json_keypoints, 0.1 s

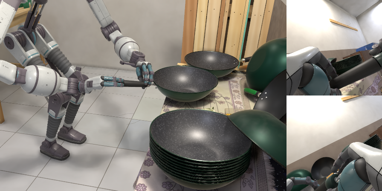R 553 -159 679, 71 68 -18, 67 -57 48, 44, tips 22 25 153, 30 90 155, 6 90 154. L 656 -55 651, 42 -67 -61, -58 32 -75, 23, tips 22 -37 153, 29 -79 155, 7 -80 154. Base. Camera 1251 -1411 1347, -36 81 -46, 91 42 2
{"right": {"points": [467.5, -240.6, 700.4, 531.4, -140.8, 663.3, 574.4, -177.7, 694.0], "thumb": [21.8, 25.4, 153.4], "index": [29.7, 90.3, 154.5], "middle": [5.8, 90.1, 154.1]}, "left": {"points": [605.8, 25.9, 724.8, 643.4, -48.0, 635.4, 668.1, -61.8, 667.5], "thumb": [21.6, -36.7, 152.8], "index": [29.2, -79.5, 154.5], "middle": [6.5, -80.4, 154.3]}, "base": [0.0, 0.0, 0.000]}

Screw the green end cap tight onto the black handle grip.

{"right": {"points": [466.9, -240.0, 699.4, 534.7, -146.6, 653.6, 568.0, -168.0, 704.0], "thumb": [21.7, 25.7, 153.4], "index": [29.7, 90.7, 154.5]}, "left": {"points": [606.0, 25.9, 724.5, 647.9, -50.4, 640.7, 664.1, -59.4, 661.7], "thumb": [25.0, -57.6, 146.1], "index": [28.9, -65.8, 150.4], "middle": [5.9, -74.7, 151.9]}, "base": [0.0, -0.1, 0.000]}
